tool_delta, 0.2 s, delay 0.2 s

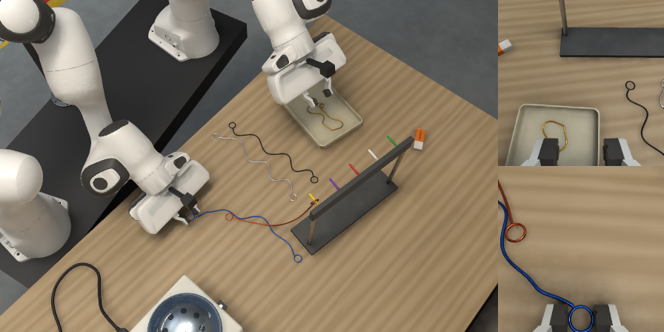R -187 1147 454, 54 71 -46, -65 0 -76, 19. L 132 1012 698, 47 64 -61, -79 0 -61, 33. Camera 1162, -3 89 45, 100 4 0

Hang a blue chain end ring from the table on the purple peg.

R519496485500500500494 L500500500
